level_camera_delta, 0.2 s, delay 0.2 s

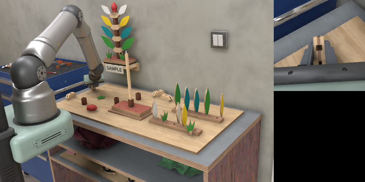R -306 549 1704, -28 64 72, 93 0 36, 21. Base. Camera 593, -3 33 94, 100 8 0

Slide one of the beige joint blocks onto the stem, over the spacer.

R492454471500473500479
